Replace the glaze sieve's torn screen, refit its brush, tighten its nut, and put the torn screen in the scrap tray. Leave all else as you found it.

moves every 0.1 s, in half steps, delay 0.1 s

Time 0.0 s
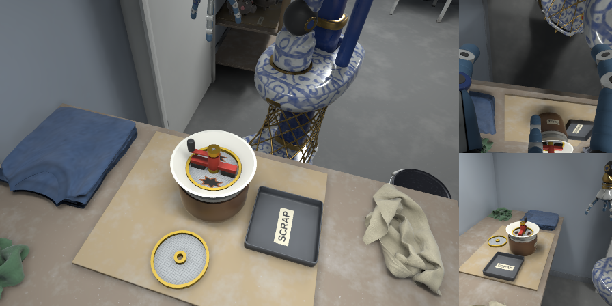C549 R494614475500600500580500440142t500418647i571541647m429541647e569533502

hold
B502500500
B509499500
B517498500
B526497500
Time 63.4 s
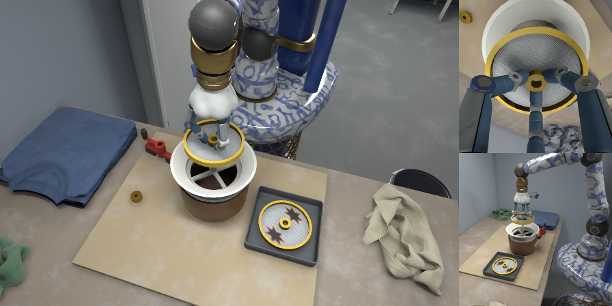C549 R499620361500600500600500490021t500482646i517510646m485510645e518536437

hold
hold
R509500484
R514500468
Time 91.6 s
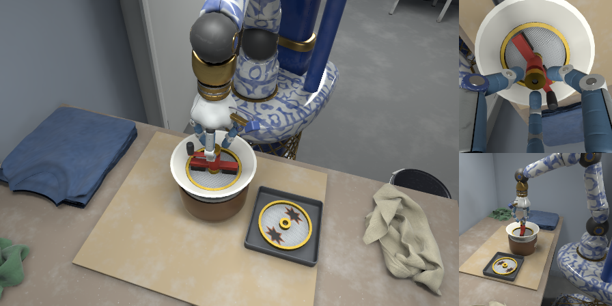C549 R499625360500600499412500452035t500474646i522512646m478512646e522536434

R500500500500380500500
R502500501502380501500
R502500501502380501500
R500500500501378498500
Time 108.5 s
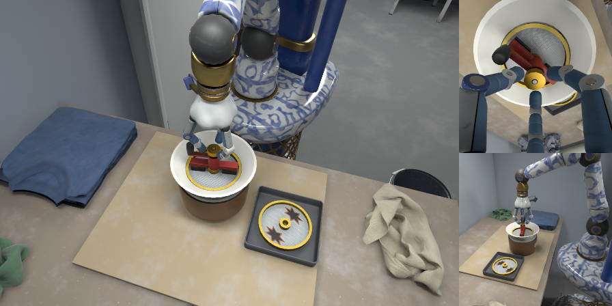C549 R499626361500600500598500522034t500475646i522513646m479513646e518536435

R498498499500378500500
R498498499500386500500
R500500500500430500500
R499500502500474500500
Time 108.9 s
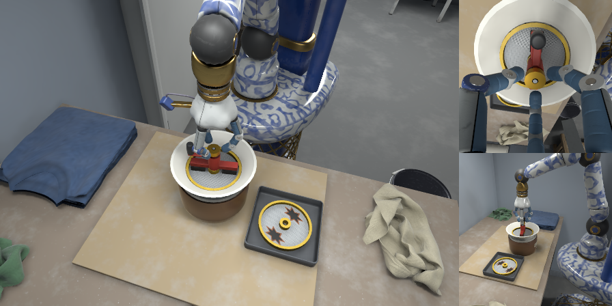C549 R499626361500600500554500584034t500475646i522513646m479513646e517536435

R499500502
hold
Rt500502500i498499500m501499500
R500504500t500504500i496498500m503498500
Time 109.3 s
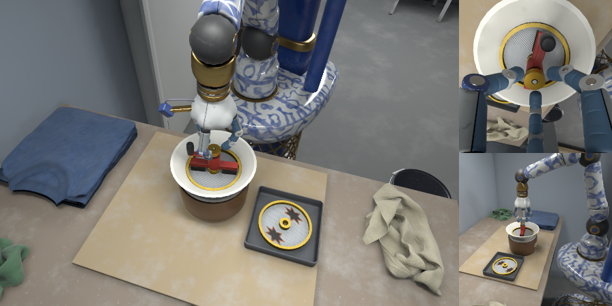C549 R499626361500600500535500594034t500475646i522513646m479513646e517536435

R500506500
R500506500t500504500i496498500m503498500
Rt500501500i499499500m501500500
R500502500500508500500t500506497i492495496m508495496
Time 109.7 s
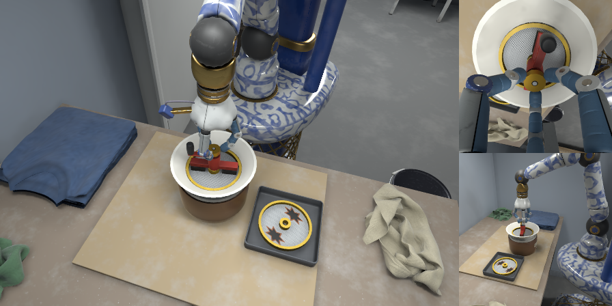C549 R499627361500600500535500594027t500478647i518511646m481511646e516536435

R500500500500522500500t500512494i485491491m515491492
R500500500500546500500t500515493i482490489m519489490
R502500501500570500500m517489490
R502498501500594500500i483492491
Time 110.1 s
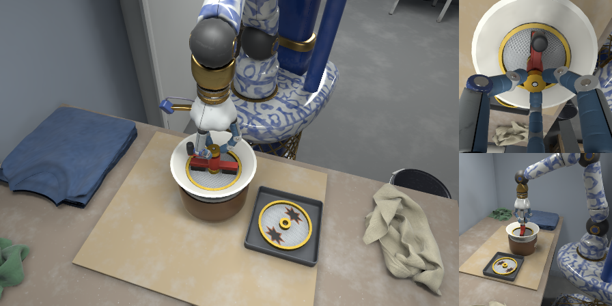C549 R499627361500600500557500582023t500480645i517508645m483511645e517536435

R500498500500612500500
R501498498500620500500
R501498498500622500500i482493491
R500498500500620500500
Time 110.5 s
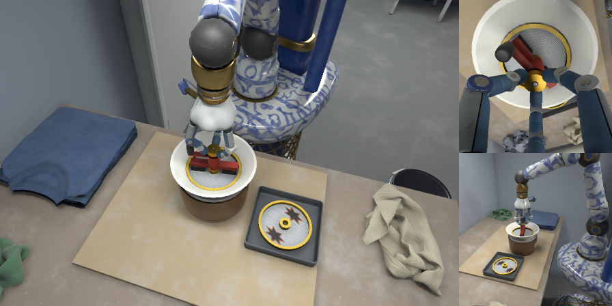C549 R499627361500600500599500515023t500480645i517508645m484511645e518536434

R500498500500620500500
R501500498500620500500
R501500498500622500500
R501498498500622500500
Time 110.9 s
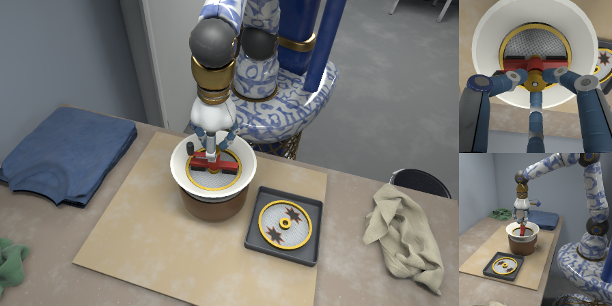C549 R499628361500600500574500433023t500480645i517508645m484511645e519536434

R500498500500622500500i482493491m516488491
R498500499500622500500
R498500499500620500500
R498498499500622500500
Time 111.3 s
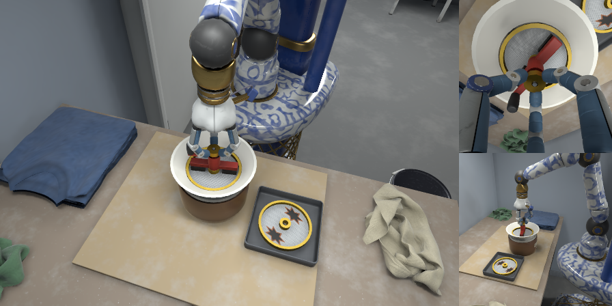C549 R499628360500600500494500400023t500480645i516509645m483510645e520536434

R498498499500620500500
R500500500500622500500
R499500502499622502500
R499498502499622502500
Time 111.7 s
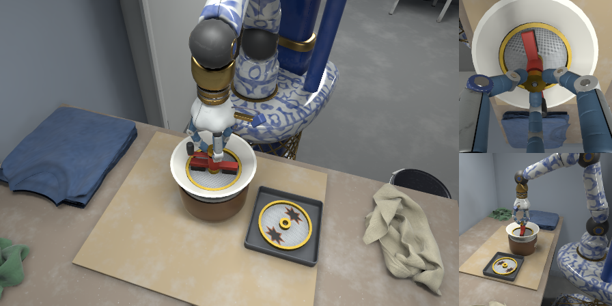C549 R499628360500600500419500441023t500480645i516509645m483510645e521536433

R499498502500622500500
R499500502500620500500
R499500502500620500500i482494491m516488490
R499500502500622500500
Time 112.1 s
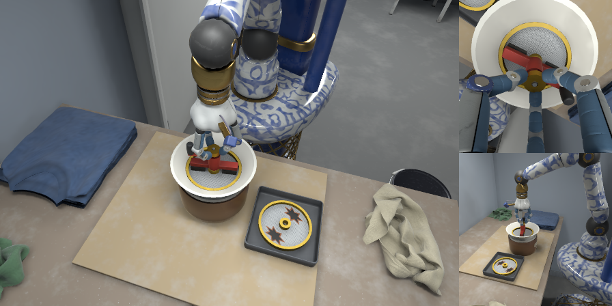C549 R499628360500600500403500526023t500480645i516509645m483510646e523536433

R499500502500622500500
R502498501499622502500
R502500501499622502500
R502500501500620500500
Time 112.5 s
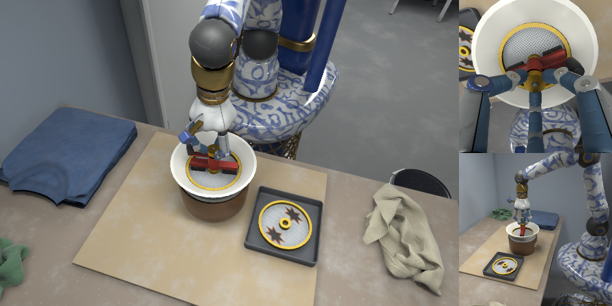C549 R499628361500600500460500592023t500480645i516509645m483510645e524536432

R502498501500612500500
R502498501500572500500
R500500500500528500500
hold
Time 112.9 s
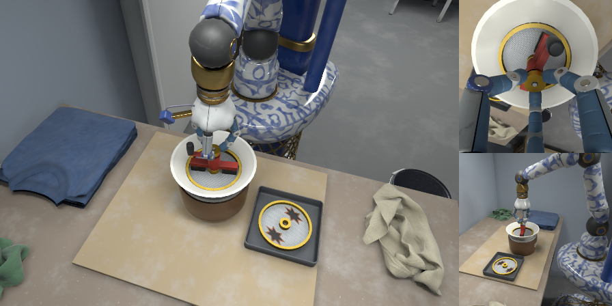C549 R499628361500600500523500597023t500480645i516509645m483510645e525536432

hold
R500498500t500510496i487495494m513491493
R502496501t500503499i495498498m505497498
Rt500499500i501500500m499500500
R501494498500498500500t500499500i501501500m499501500
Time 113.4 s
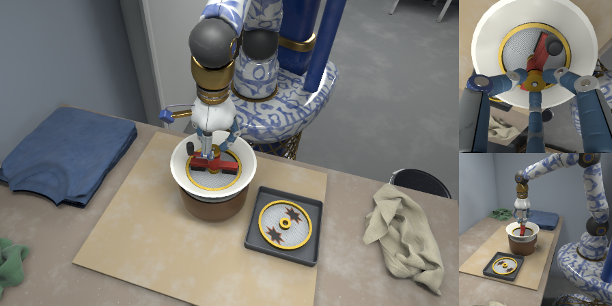C549 R499628361500600500524500597024t500480646i516509646m482510646e525536432

R501492498500490500500t500499500i501501500m498501500
R500494500500480500500t500499499i501501499
R499498502500454500500
R500500500500430500500
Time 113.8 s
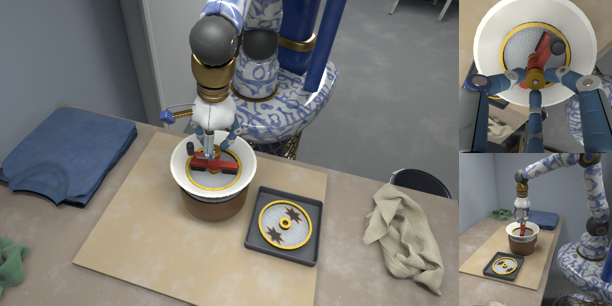C549 R499626361500600500512500599028t500478646i518510646m480511646e525536432

R500500500500408500500t500499500i502501500
R500500500500392500500
R500500500500384500500t500499501i501501501m499501500
R500502500500384500500t500499501i501501501
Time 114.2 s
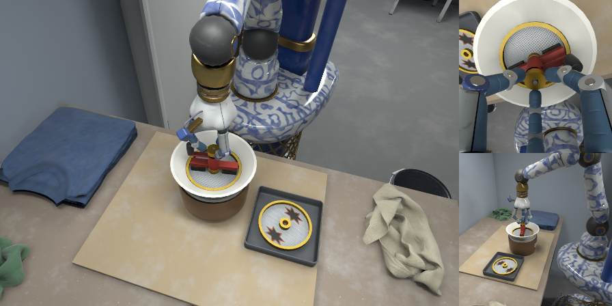C549 R499626361500600500445500583030t500477645i520511645m480511646e524536433

R500502500500384500500t500499501i502501501
R498500499500392500500t500499501m499501501
R498500499500430500500
R500500500500474500500t500499500
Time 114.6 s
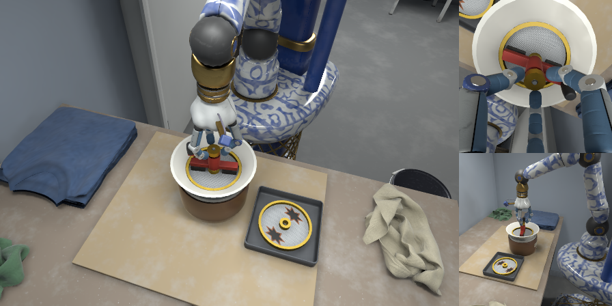C549 R499627360500600500402500519033t500475647i521512646m479512646e523536433

hold
hold
R500502500t500505500i496498500m505497500
R500506500t500505500
R500506500t500505500
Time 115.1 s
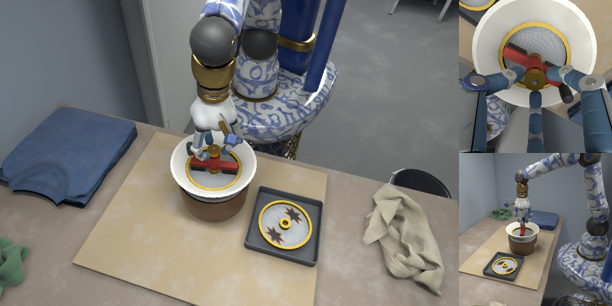C549 R499627360500600499401500514033t500475646i521512646m479512647e523536433

R500504500t500499500i496498500m501499499
Rt500507497i492495496m510494495
R500502500500502500500t500515493i483490491m520489489
R500500500500512500500t500518491i481489488m523487487
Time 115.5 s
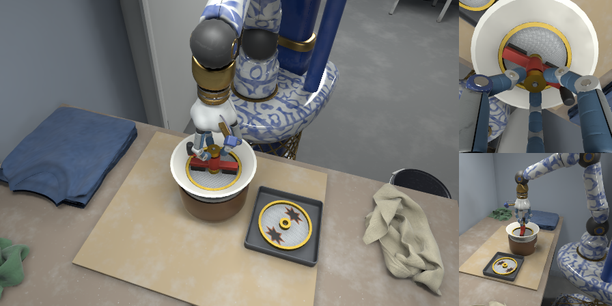C549 R499628360500600500401500515027t500478647i518510646m481511647e522536433

R500498500500526500500t500517492
R500498500500540500500m521487487
R500498500500552500500
R500498500500560500500i480492490m519486488
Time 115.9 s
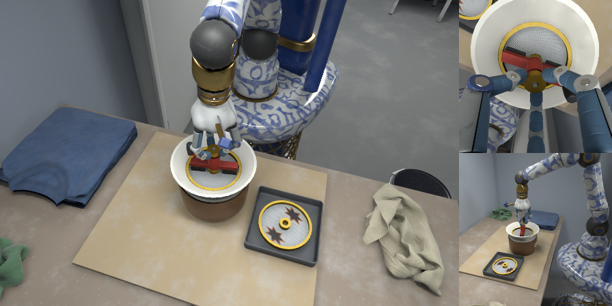C549 R499628361500600500405500532023t500480646i517507645m484511646e523536433

R500498500500566500500
R499498502500572500500i479493489m519485488
R500498500500576500500t500516492i477494488m519483487
R499498502500574500500t500518490i473494485m521480484
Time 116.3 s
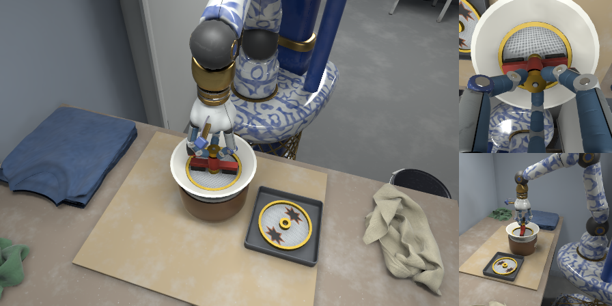C549 R499628361500600500430500572022t500481646i518506645m486513646e523536432

R499498502500568500500t500521489i470494483m522477482e511500499
R499498502499564502500t500521488i468495481m522475480
R500498500499558502500i468497481m521473480
R499498502500536500500i467499481m520472480
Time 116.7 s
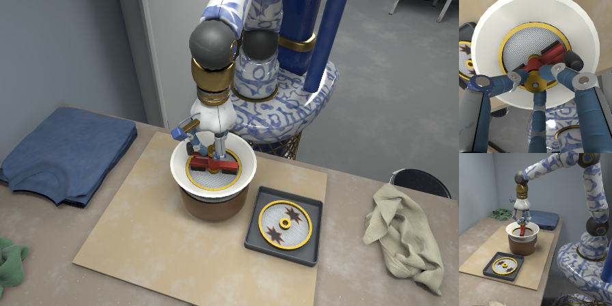C549 R499628360500600500473500596022t500481645i519503645m488515645e525536432

R499498502500514500500i467501482m519470480
Rt501521489i467502483m518468480
Rt501521489i466503483m517467480
Rt501516492i473501487m515474485
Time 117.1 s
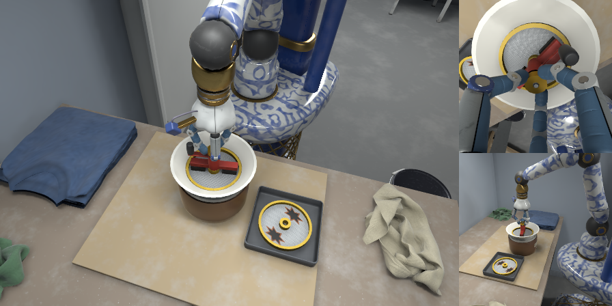C549 R499628360500600500488500599022t500482645i519501644m489516645e525536432

R500496503t500506498i492499497m506492497
Rt500499500i501500500m500501500
R499496502t500499500i501501500m499501500
R499496502t500499499i500502500m497500500
R499496502t500499499i501502500m497500500
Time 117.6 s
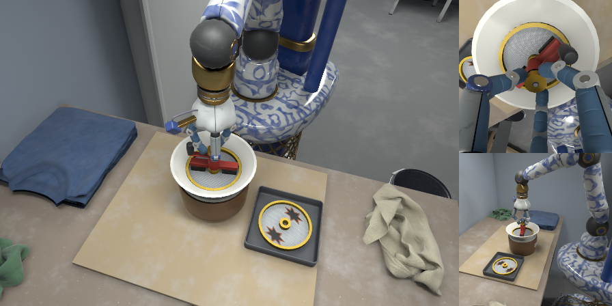C549 R499628361500600500489500599027t500479646i521501645m488518646e525536432

R499492502t500495499i504506500m492502500
R500480500t500487501i509512501m486502501
R500462500t500482501i511514502m483503501
R502438504t500488501i509511501m486501501
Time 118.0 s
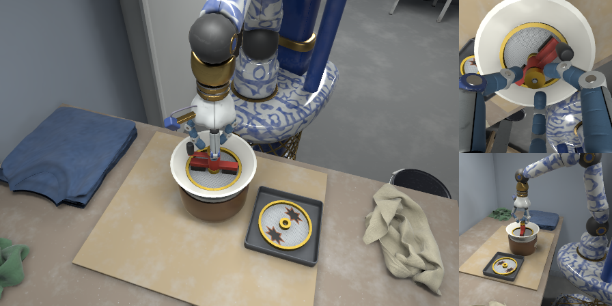C549 R499625361500600500489500599041t500470646i526509645m479519646e525536433

R504420508500496500500t500495500i505507500
R508418525501488498500i502504500m496499500
R512428542501478498500
R519444558502470501500
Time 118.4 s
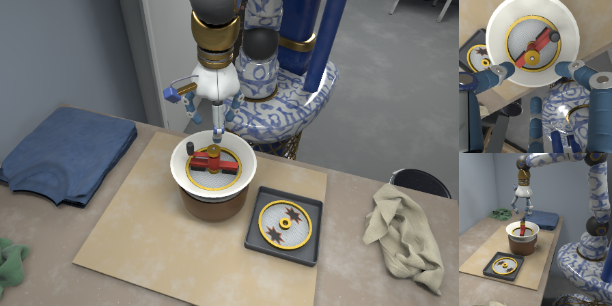C549 R500609364500600500483500599059t500462646i533518646m468519647e526534439

R521460565502466501500
R517474554501472498500
R512484536501480498500
R506492518
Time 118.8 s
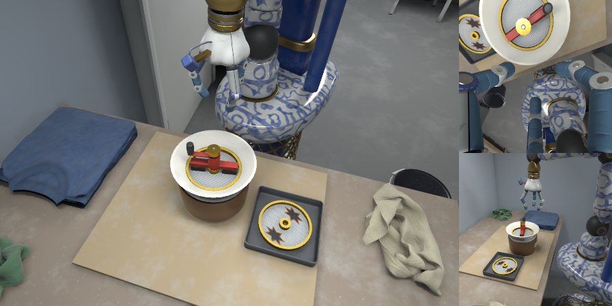C549 R504601376500600499463501593060t500462646i533519646m467519647e526532453

hold
hold
hold
hold
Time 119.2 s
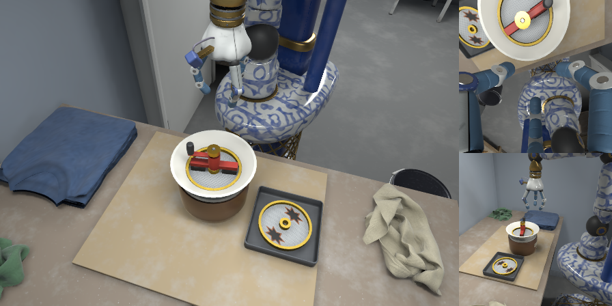C549 R504600377500600500461500592060t500462646i533519646m467519647e526532456

R500500500
hold
hold
hold
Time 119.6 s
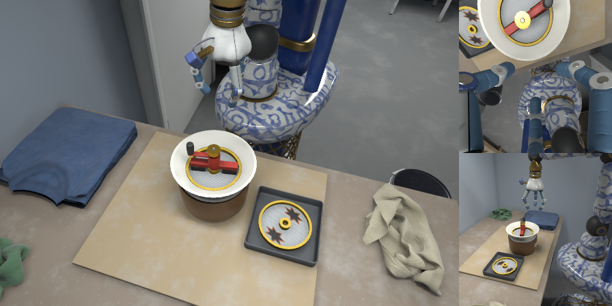C549 R504600377500600500461500592060t500462646i533519646m467519647e526532456

hold
hold
hold
hold
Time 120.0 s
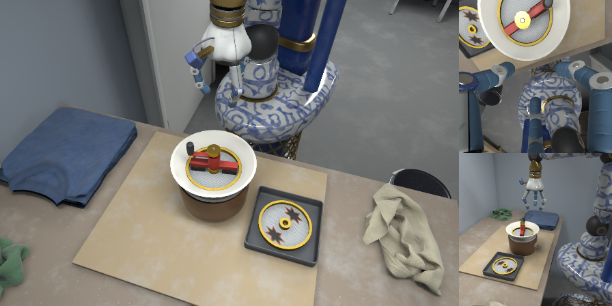C549 R504600377500600500461500592060t500462646i533519646m467519647e526532456

done
